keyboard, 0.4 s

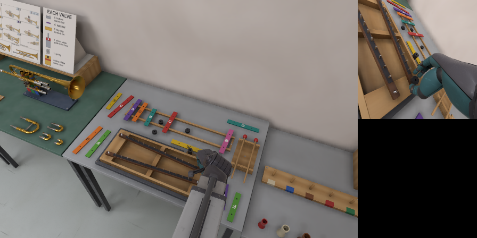R 102 928 518, 1 100 -1, -16 1 99, 28, tips 15 26 122, 23 69 123, 6 69 123, -9 32 78, -18 32 70. Base. Camera 1000, 0 76 65, 100 -1 0

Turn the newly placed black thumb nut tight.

> d1 q50 x1
